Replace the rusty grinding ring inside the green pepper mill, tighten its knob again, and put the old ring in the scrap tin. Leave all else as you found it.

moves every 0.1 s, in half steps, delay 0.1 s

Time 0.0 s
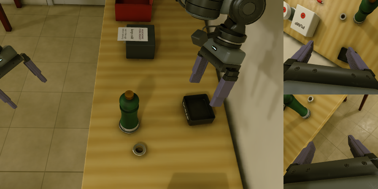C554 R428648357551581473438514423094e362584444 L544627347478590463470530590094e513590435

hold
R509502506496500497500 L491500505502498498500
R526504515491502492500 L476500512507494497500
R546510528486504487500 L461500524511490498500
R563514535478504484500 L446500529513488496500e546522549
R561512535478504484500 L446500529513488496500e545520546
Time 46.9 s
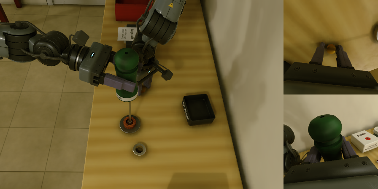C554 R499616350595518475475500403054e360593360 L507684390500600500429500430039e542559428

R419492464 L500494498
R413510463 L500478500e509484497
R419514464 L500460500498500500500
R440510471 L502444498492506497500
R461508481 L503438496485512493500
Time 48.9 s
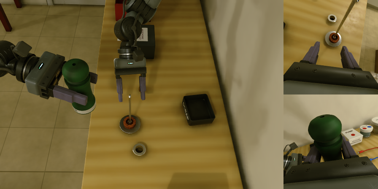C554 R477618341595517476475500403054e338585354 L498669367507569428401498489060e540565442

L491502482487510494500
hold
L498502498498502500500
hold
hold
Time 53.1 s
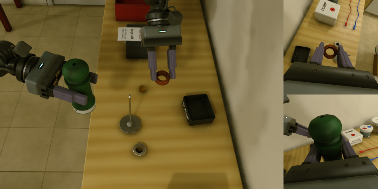C554 R477618341595517476475500403054e338585354 L526634359511575435402499482038e555536456

L578568520512490502500
L578568520512490502500
L577570522514490502500e498512477
L574566519512490502500
L568558518510490502500
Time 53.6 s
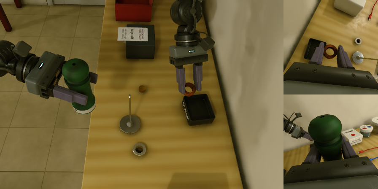C554 R477618341595517475475500403054e338585354 L547653364515582445404499472038e554539452

L552546515510492502500
L537532510506496499500
L520514503502498498500
hold
hold
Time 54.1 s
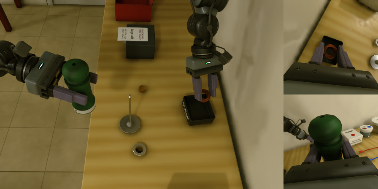C554 R477618341595517476475500403054e338585354 L556660367517585450405500468038e553542450

hold
hold
hold
L500500498
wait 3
L498520498
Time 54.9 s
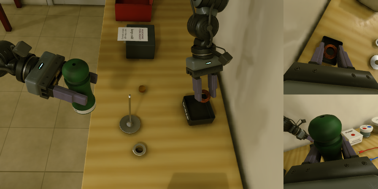C554 R477618341595517476475500403054e338585354 L556660366517585450405500468038e553542449

L496542497
L494564497
L496574497
L496562497
L500540500500498500510
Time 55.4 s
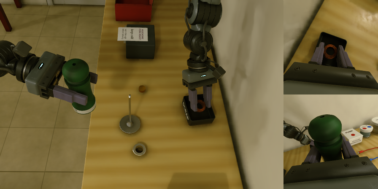C554 R477618341595517475475500403054e338585354 L555677366517585450405500469038e548553442

L502520500500498500507
hold
hold
L502496500
L502480500
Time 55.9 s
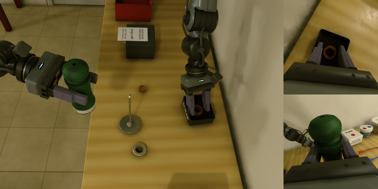C554 R477618341595517476475500403054e338585354 L555679366517585450405500468045e547555441

L500460500500502500500e519468509
L495438495500504500500
L486430489498510502503
L471454481494520501500
L456486472489528502505
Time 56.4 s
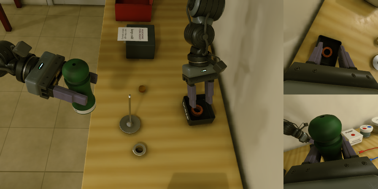C554 R477618341595517476475500403054e338585354 L550665363511583445402499479045e552546446

L445502466487534502500
L449504467489534502500
L449506467489534502500
L447506466487534502505
L446506470487532502500
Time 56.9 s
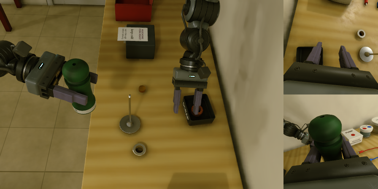C554 R477618341595517475475500403054e338585354 L537666354492577437400496508055e550549440

L450504471489532502500
L449504469489534502500
L449504467487534502504
L448506471489532502500
L448506473489532502500
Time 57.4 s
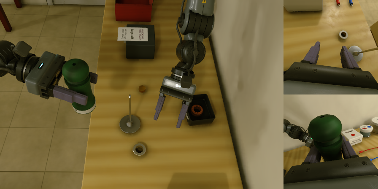C554 R477618341595517475475500403054e338585354 L522667346470570435408497539059e545554432

L452504473489532502500e479514460
L455504476489530502503e477512459
L465502480492522501500e481512470
L476502488496514501500
L489502494
